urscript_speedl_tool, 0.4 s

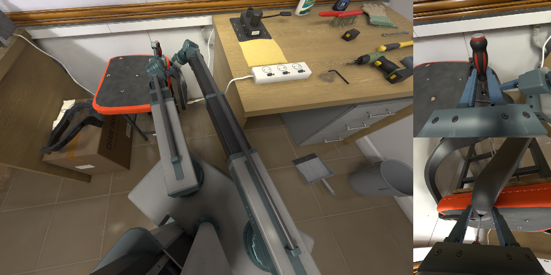R -233 619 786, -63 74 21, -27 4 -96, 47. L -269 527 797, -13 35 93, 99 0 14, 20. Camera 1211, 0 89 45, 100 0 0

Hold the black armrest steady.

speedl(in_tool([0.000, 0.000, 0.000, 0.00, 0.00, 0.00]), a=5) # right
rq_move(134) # right
speedl(in_tool([-0.002, -0.001, 0.001, -0.71, 0.00, 0.26]), a=5) # left
rq_move(255) # left
